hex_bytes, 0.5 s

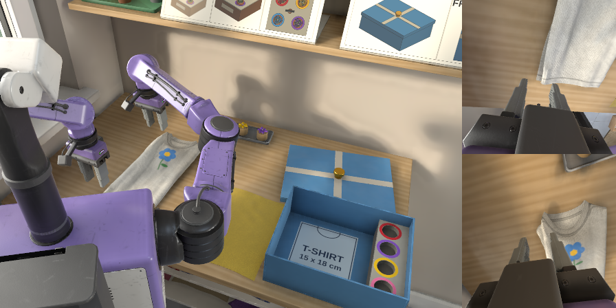R -228 770 1075, 7 99 10, 89 -2 -45, 40. L -357 770 818, 4 100 -2, 89 -4 -45, 42. Base. Camera 841, 1 64 77, 100 -1 0

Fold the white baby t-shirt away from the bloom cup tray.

732A7C72E7F078991887E7DF8E97CC8317F37FF8E7800800800
